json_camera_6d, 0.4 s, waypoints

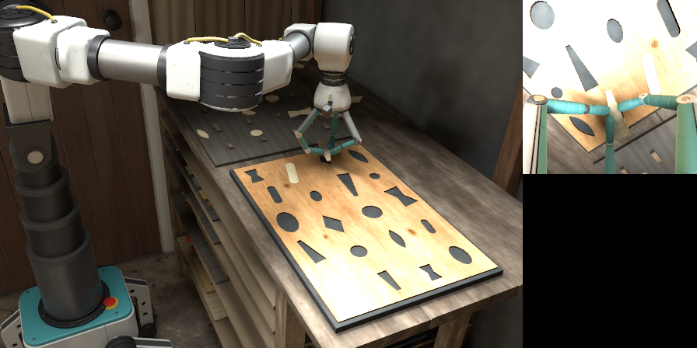R 163 -33 1279, 3 84 55, -71 -37 60, 13, tips 0 -6 167, 17 11 167, -11 6 165. Base. Camera 716, 0 -83 -56
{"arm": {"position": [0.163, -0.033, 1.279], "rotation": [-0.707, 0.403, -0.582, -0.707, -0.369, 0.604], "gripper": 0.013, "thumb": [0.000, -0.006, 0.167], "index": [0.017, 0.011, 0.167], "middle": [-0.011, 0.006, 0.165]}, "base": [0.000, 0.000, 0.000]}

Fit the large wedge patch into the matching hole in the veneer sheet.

{"arm": {"position": [0.207, 0.024, 1.210], "rotation": [-0.640, 0.426, -0.639, -0.768, -0.326, 0.551], "gripper": 0.000, "thumb": [0.000, -0.004, 0.166], "index": [0.011, 0.006, 0.164], "middle": [-0.011, 0.006, 0.165]}, "base": [0.000, 0.000, 0.000]}
